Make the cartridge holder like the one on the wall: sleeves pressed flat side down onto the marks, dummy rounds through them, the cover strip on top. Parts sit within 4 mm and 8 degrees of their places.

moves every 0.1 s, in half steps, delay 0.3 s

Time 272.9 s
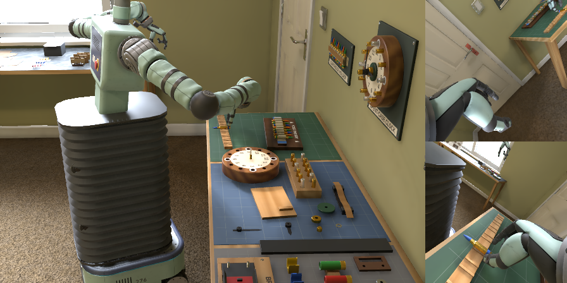C524 R517675679474597498491500600014t513521605i513558605m506536562e496626595 L435634817500600500400500496026t513488604i513434605m505464562e342608807

R499514498t500506500i500495500
R501528498
R501520498t500506500i500495500
Rt500506500i500495500
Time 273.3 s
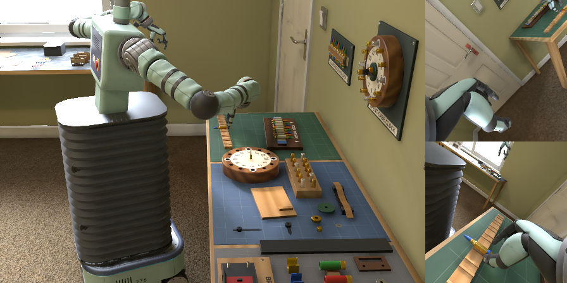C524 R517676678474597498491500600014t513521605i513558605m506536562e496626595 L435634817500600500400500496026t513488604i513434605m505464562e342608807

Rt499506499i500495500
Rt499507499i500495500
Rt500507499
Rt501504499i501496499m500500499
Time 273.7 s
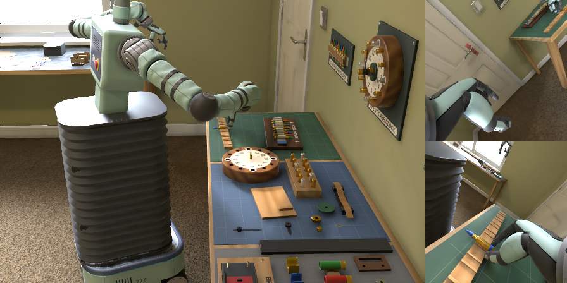C524 R518679678474597497491500600004t513528605i513551606m506537562e495628595 L435634817500600500400500496026t513488604i513434605m505464562e342608807

Rt501505498i501496498m500500498
Rm500500497
hold
R496496499500498500500m500500497
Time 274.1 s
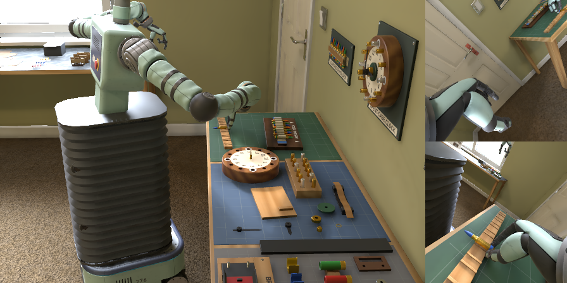C524 R518679678474597498491500600002t513529605i513550606m506537562e495628595 L435635817500600500400500496026t513488604i513434605m505464562e342608807

R496480499500490500500
R500462500500480500500
R505462504500460500500
R509470506500440500500
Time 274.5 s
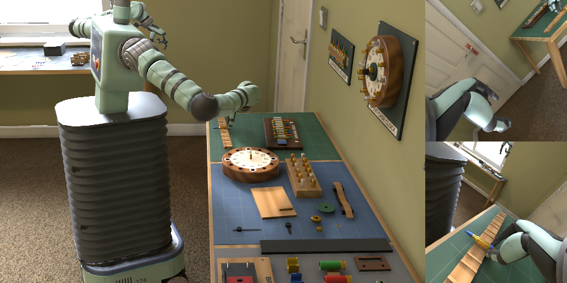C524 R517679678474597497489500599002t513530604i513550605m506537559e496628596 L435635817500600500400500496026t513488604i513434605m505464562e342608807

R514478510500430500500
R520482512500430500500
R520486512500430500500
R520488512500430500500
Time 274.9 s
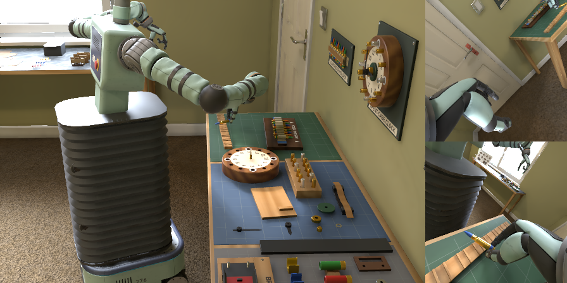C524 R519672679477597488455500589002t513530604i513550605m506537558e503623602 L435634817500600501400500496026t513488604i513434605m505464562e342608807

R522490512501430498500
R522492512501430498500
R520494512500430500500
R520494512500430500500
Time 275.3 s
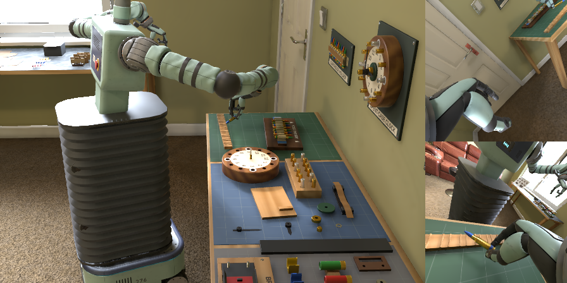C524 R524670682486597478415499553002t513530604i513550605m506537558e513617619 L435635817500600501400500496026t513488604i513434605m505464562e342609807

R522496512501430498500
R522496510501430498500
R520496510501430498500
R520498510501430498500
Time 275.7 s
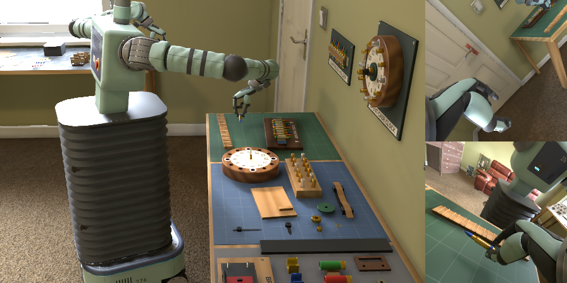C524 R530669684499597474400499502002t513530604i513550605m506537558e519608636 L435635817500600500400500496026t513488604i513434605m505464562e342609807

R520498510500430500500
R520498510500430500500
R521500508500430500500
R521500508502430501500
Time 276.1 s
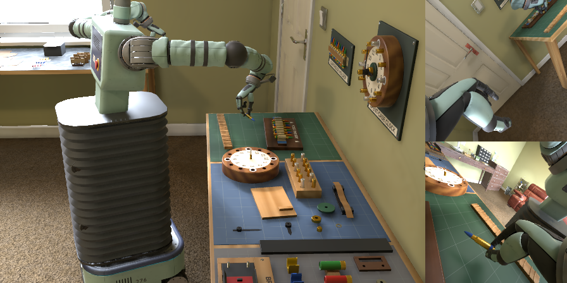C524 R535669687513597477413500450002t513530604i513550605m506537558e520600650 L435635817500600500400500496026t513488604i513434605m505464562e342609807

R521500508502430501500
R521504506501432498500e499488504
R519508505501436498500e501494498
R514512504500444500500
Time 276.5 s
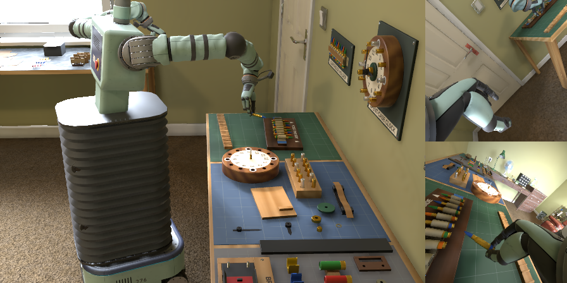C524 R541669690522597488452500412002t513530604i513550605m506537558e519594657 L435635817500600500400500496026t513488604i513434605m505464562e342609807

R506508502500468500500
hold
hold
Rt501504499
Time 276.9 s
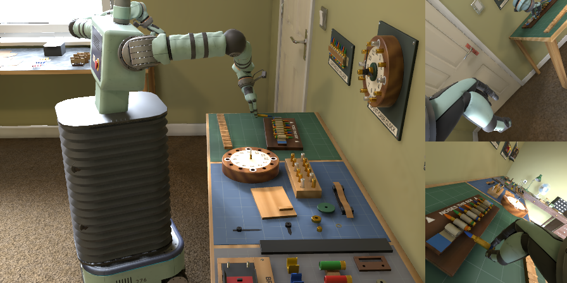C524 R545672692525597498495500400002t513530604i513550605m506537558e519591657 L435635817500600500400500496026t513488604i513434605m505464562e342609807

hold
hold
hold
R503506505500508500500
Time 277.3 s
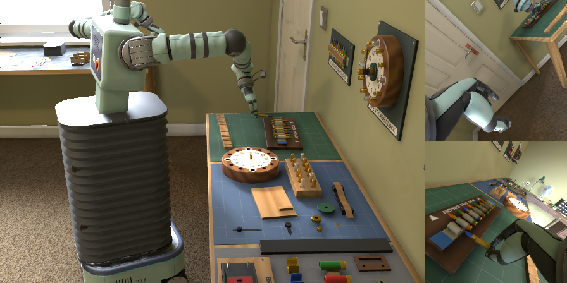C524 R545672692526597499496500400002t513530604i513550605m506537558e519591657 L435635817500600500400500496026t513488604i513434605m505464562e342609807

R506512510501516498500
R509512505
R515506498501504498500
R519502497
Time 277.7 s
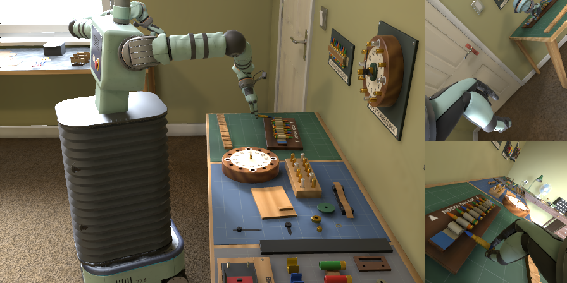C524 R545673693526597498492500400002t513530604i513550605m506537558e519592658 L435635817500600500400500496026t513488604i513434605m505464562e342609807

R522502496501500498500
R520500495501500496500
R519500497501500496500
R518500496501498496500
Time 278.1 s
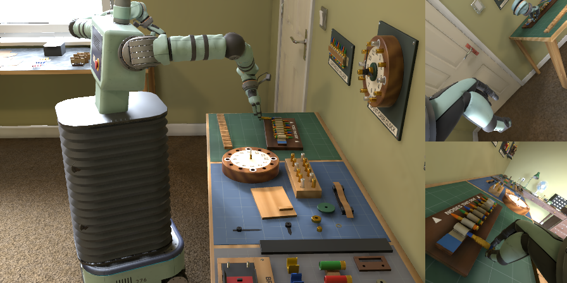C524 R549675693527596497488500401002t513530604i513550605m506537558e519595660 L435635817500600500400500496026t513488604i513434605m505464562e342609807

R516498496501498496500
R518498496499500496500
R519498497
R516498496501500498500
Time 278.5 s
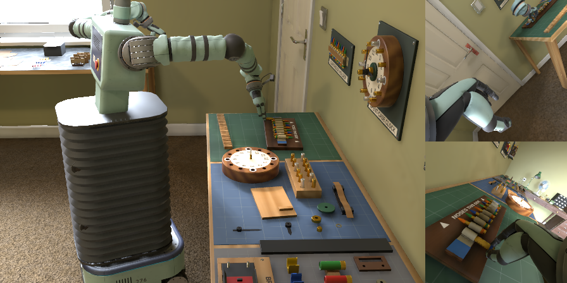C524 R554676693529596497489501401002t513530604i513550605m506537558e519596661 L435635817500600500400500496026t513488604i513434605m505464562e342609807

R512498495
hold
R501496498
hold
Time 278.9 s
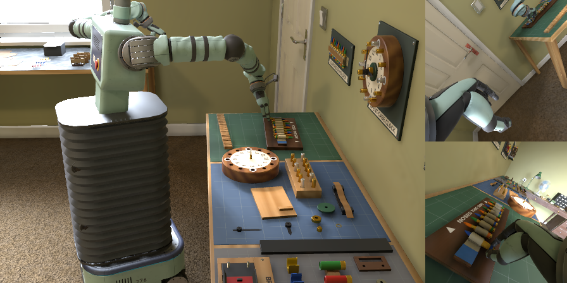C524 R558676692531595497489500401002t513530604i513550605m506537558e519597662 L435635817500600500400500496026t513488604i513434605m505464562e342609807

hold
Rt501503499i500497499
Rt500501500i500499500
Rt500499500i500501500
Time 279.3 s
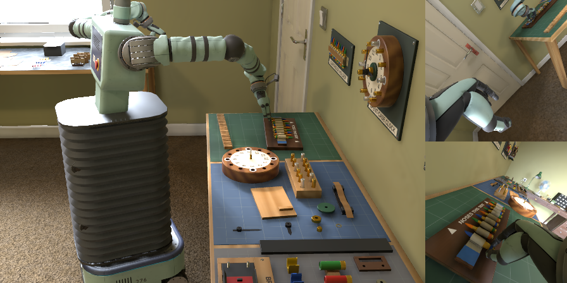C524 R558676692531595497489500401002t513530604i513550605m506537558e519597662 L435635817500600500400500496026t513488604i513434605m505464562e342609807

Rt500499500i500501500
Rt500498500i500502500
Rt500497500i500503500
Rt500493500i500506500m500500501
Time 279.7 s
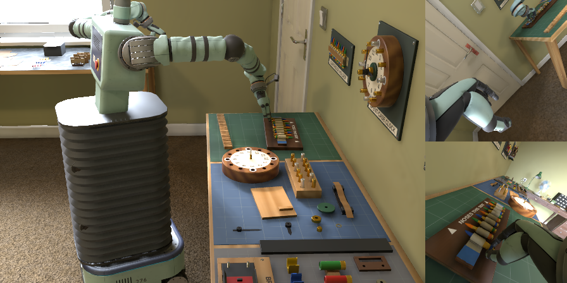C524 R558676692531595497489500401004t513528605i513551605m506537558e519597662 L435635817500600500400500496026t513488604i513434605m505464562e342609807

Ri500505500m500500502
hold
Rm500500502
Rm500500502
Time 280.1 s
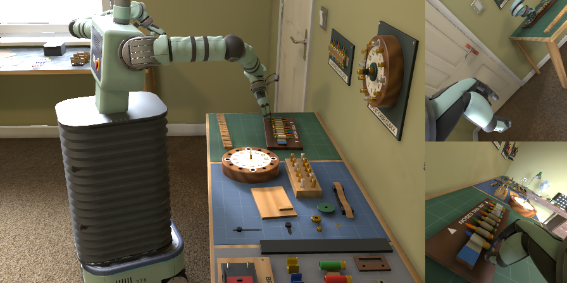C524 R558676692531595497489500401010t513524605i513555605m506537558e519597662 L435635817500600500400500496026t513488604i513434605m505464562e342609807

hold
Ri499500500m500500502
R497498497
R490498497
R480496499
R472496503
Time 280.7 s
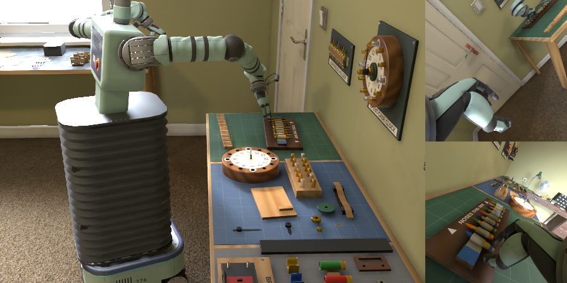C524 R558676692531595497489500401014t513521605i513558605m506537562e519597662 L435635817500600500400500496026t513488604i513434605m505464562e342609807

R481500516
R497502526
R510500517
R516498502
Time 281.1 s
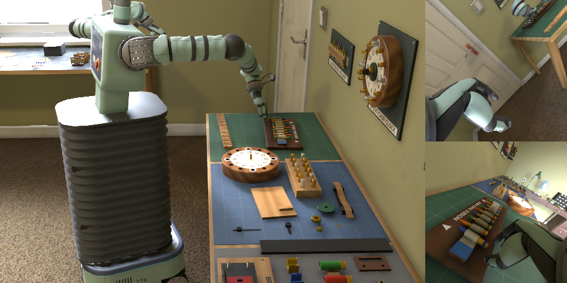C524 R554676693531595497489501401014t513521605i512558605m506536562e519596661 L435635817500600500400500496026t513488604i513434605m505464562e342609807

R516496496
R516496496
R511498497
R505498497
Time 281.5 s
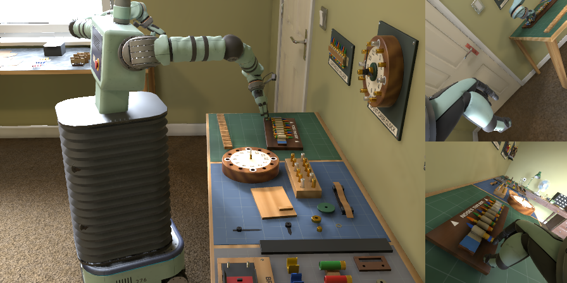C524 R557676697531595497488500401014t513521605i512558605m506536562e518598665 L435635818500600500400500496026t513488604i513434605m505464562e342609807

hold
hold
hold
R495490496t499495500i500505500
R490484497t499489500i500511500
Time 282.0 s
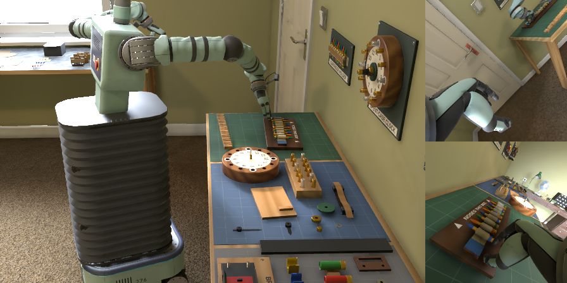C524 R559676696531595497489500401014t513521605i512558605m506536562e517599666 L435635817500600500400500496026t513488604i513434605m505464562e342609807

R492474498
R500466494499500504500t500493500
R521470470494502521500
R537480448490504537500
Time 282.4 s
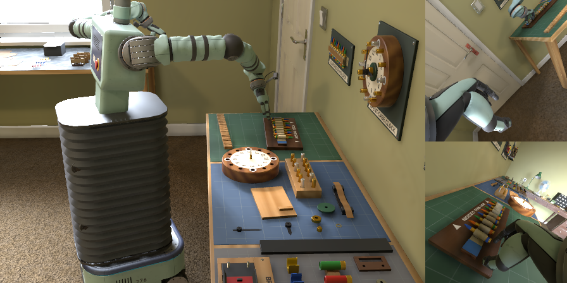C524 R558674696531595497489501401024t512515605i512565605m506537562e518597665 L435635817500600500400500496026t513488604i513434605m505464562e342609807

R541490443489502541500
R536494450490500537500
R520500472494500521500
R504506493
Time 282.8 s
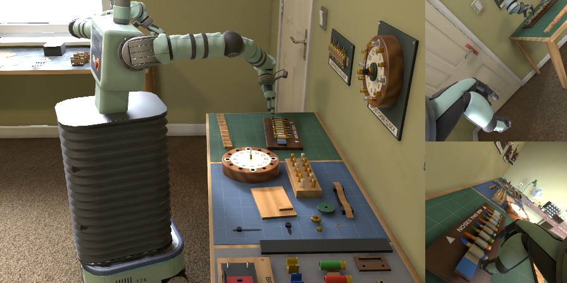C524 R563669689512599492488493401030t512510605i512569605m506537562e518595665 L435635817500600500400500496026t513488604i513434605m505464562e342609807

R497510497
R497508495
R499506498
R499504498
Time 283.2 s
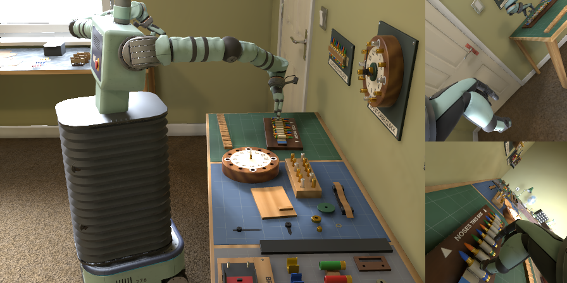C524 R566671684498599488489488401030t512510605i512569605m506537562e516600670 L435635817500600500400500496026t513488604i513434605m505464562e342609807

hold
Rt501499500
hold
hold
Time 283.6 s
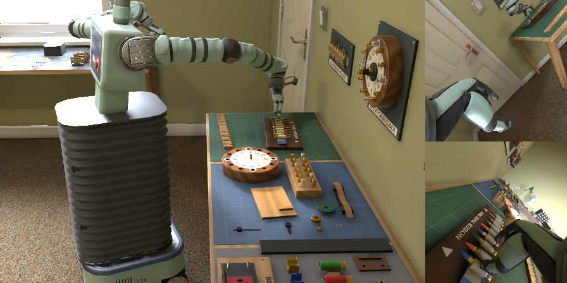C524 R566672684499599489489488401030t512511605i512569605m506537562e516601670 L435635817500600500400500496026t513488604i513434605m505464562e342609807

R499494496
R498486493
R496486476
R496492462
R495504472
R497514489
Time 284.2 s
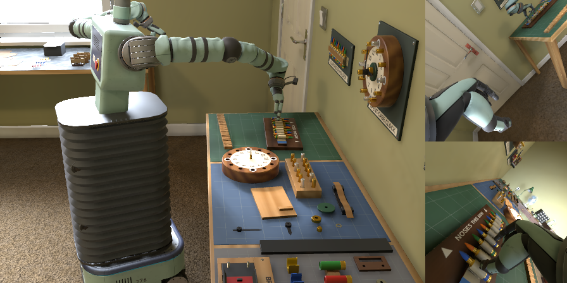C524 R566671684499599488489488401030t513510605i512569605m506537562e516600669 L435635817500600500400500496026t513488604i513434605m505464562e342609807

hold
R499504498
hold
R499502498t500499500
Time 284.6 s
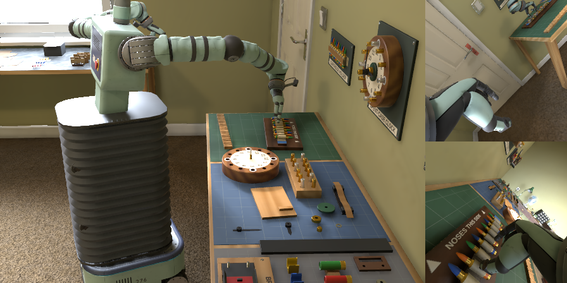C524 R566672679499599488489488401030t513510604i512569605m506537562e518598664 L435634817500600500400500496026t513488604i513434605m505464562e342609807

R499494498
R498486493
R499486475
R499494458
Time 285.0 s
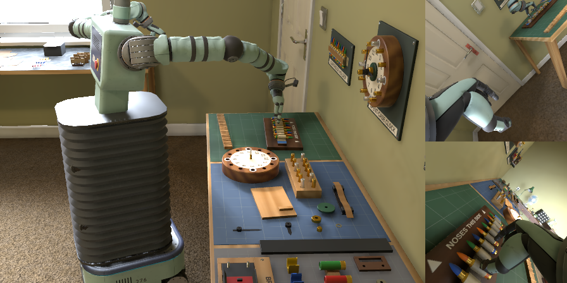C524 R566672679499599489489489401030t513510604i512569605m506537562e518599664 L435635817500600500400500496026t513488604i513434605m505464562e342609807

R498504468
R499512487
R501510498
hold
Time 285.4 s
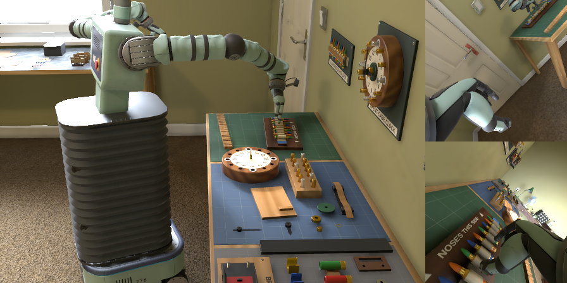C524 R566670674499599488489488401030t513510604i512569605m506537562e519595659 L435635817500600500400500496026t513488604i513434605m505464562e342609807

hold
R499502498
R499494498
R498486493
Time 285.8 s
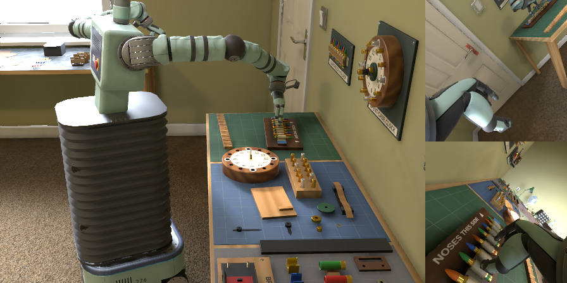C524 R566672673499599488489488401029t513511604i512569605m506537562e519597659 L435635817500600500400500496026t513488604i513434605m505464562e342609807

R496486476e505492474
R496494462
R496506470
R497514487
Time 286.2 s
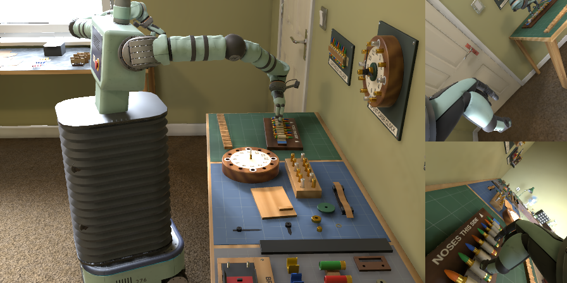C524 R566671673499599488489488401030t513510604i512569605m506537562e519595658 L435635817500600500400500496026t513488604i513434605m505464562e342609807

hold
hold
hold
hold
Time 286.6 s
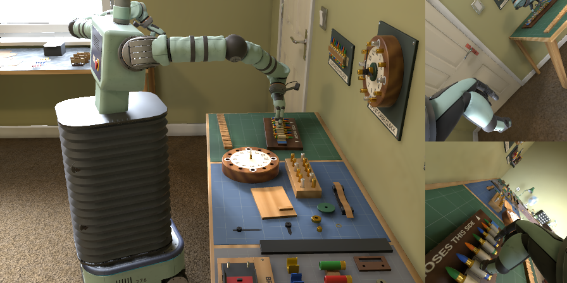C524 R566672667499599488489488401030t512510604i512569605m506537562e520595653 L435634817500600500400500496026t513488604i513434605m505464562e342609807

R499494498
R500486494
R500486477
R498494462
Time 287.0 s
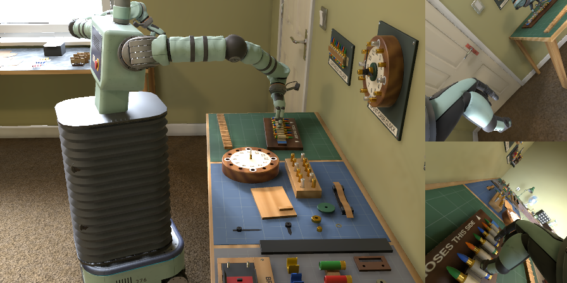C524 R566672667499599489489489401030t512511604i512569605m506537562e520595653 L435635817500600500400500496026t513488604i513434605m505464562e342609807

R496506470
R497514489
R499510498
hold
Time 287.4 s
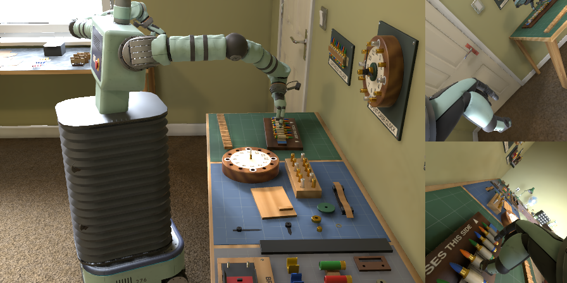C524 R566670663499599488489488401030t513510604i512569605m506537562e520593649 L435635817500600500400500496026t513488604i513434605m505464562e342609807

hold
hold
R501494496
R500486494
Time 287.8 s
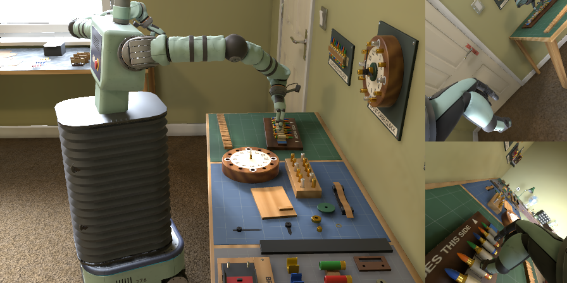C524 R565672662499599488489488401029t513511604i512569605m506537562e520594648 L435635817500600500400500496026t513488604i513434605m505464562e342609807

R494486476
R491494458
R492506467
R495514486
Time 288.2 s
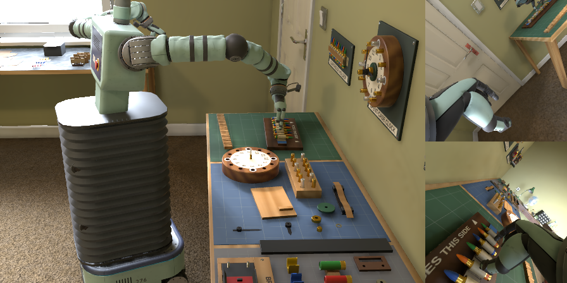C524 R566671662499599488489488401030t513510604i512569605m506537562e520593648 L435635817500600500400500496026t513488604i513434605m505464562e342609807

R499510498
hold
hold
hold
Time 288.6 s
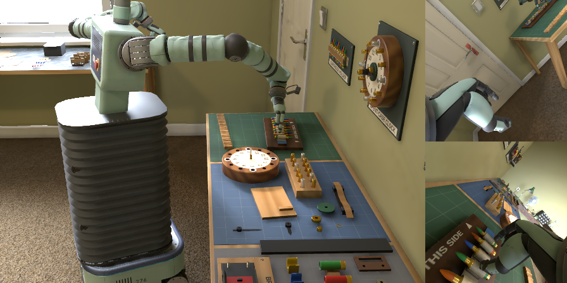C524 R564672656499599488489488401030t513510604i512569605m506537562e520592643 L435634817500600500400500496026t513488604i513434605m505464562e342609807

R499494496
R500486494
R500488477
R498494462
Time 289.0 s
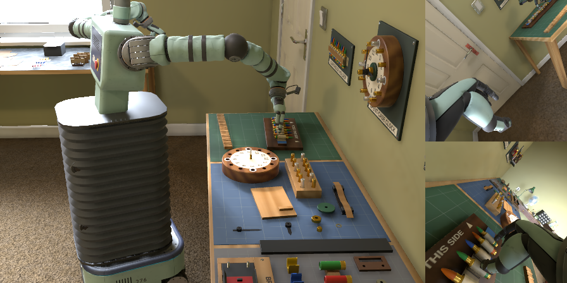C524 R564672656499599489489489401029t513511604i512569605m506537562e520592643 L435635817500600500400500496026t513488604i513434605m505464562e342609807

R497506472
R499514489
hold
hold
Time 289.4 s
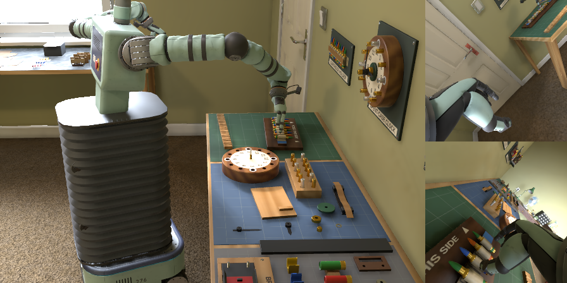C524 R565670652499599488489488401030t513510604i512569605m506537562e520590639 L435635817500600500400500496026t513488604i513434605m505464562e342609807

R501504498
hold
R499494496
R498488493
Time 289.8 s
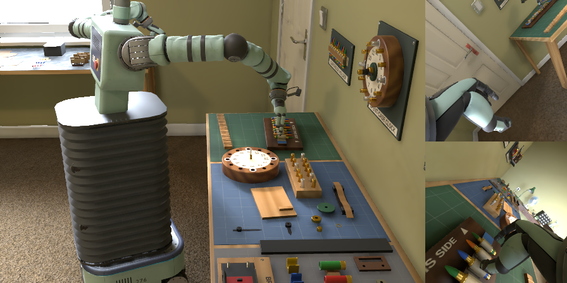C524 R564672651499599489489488401029t513511604i512569605m506537562e520591639 L435635817500600500400500496026t513488604i513434605m505464562e342609807

R498488477
R496494462
R496504470
R497512489
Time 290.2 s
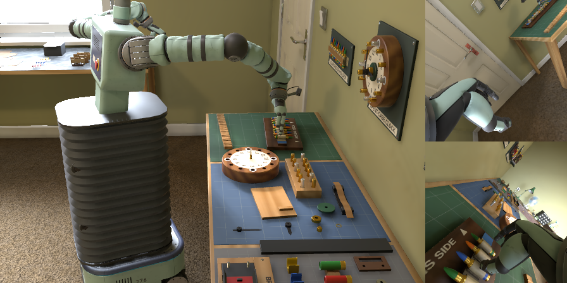C524 R565671650499599488489488401030t513510604i512569605m506537562e520590638 L435635817500600500400500496026t513488604i513434605m505464562e342609807

R499510498
hold
hold
R501502498
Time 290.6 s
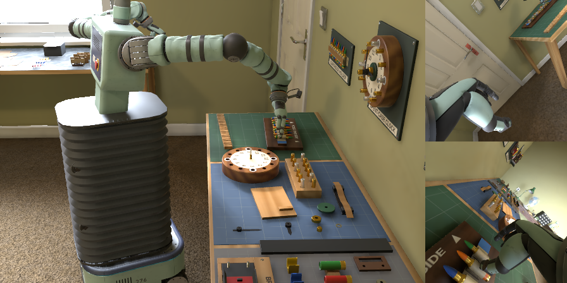C524 R564672645499599488489488401030t512510604i512569605m506537562e520590634 L435634817500600500400500496026t513488604i513434605m505464562e342609807

R501494498
R500488494
R502488478
R501494465
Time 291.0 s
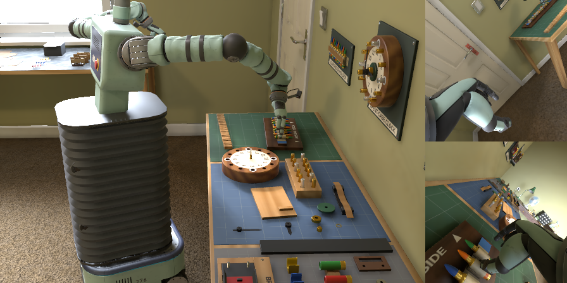C524 R564672645499599489489489401029t513511604i512569605m506537562e520590634 L435635817500600500400500496026t513488604i513434605m505464562e342609807

R501504473
R499514487
R499510498
hold
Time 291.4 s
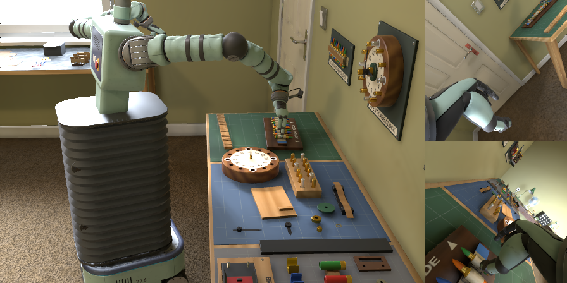C524 R565670641499599488489488401030t513510604i512569605m506537562e519589631 L435635817500600500400500496026t513488604i513434605m505464562e342609807

hold
hold
R499496498
R499488498
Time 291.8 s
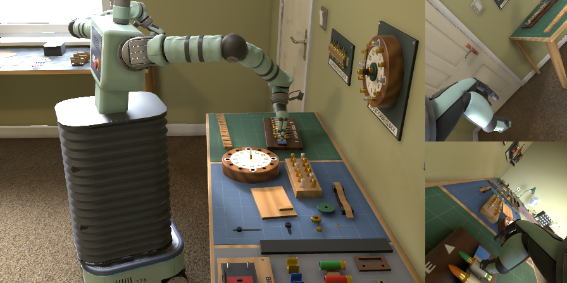C524 R565672640499599489489489401030t513511604i512569605m506537562e519590631 L435635817500600500400500496026t513488604i513434605m505464562e342609807

R501486498
hold
hold
hold
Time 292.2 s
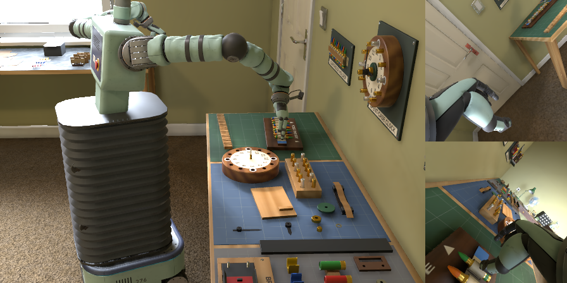C524 R565670640499599488489488401030t513510604i512569605m506537562e519589631 L435635817500600500400500496026t513488604i513434605m505464562e342609807

R498488499
R498478499
R499464498
R497450497
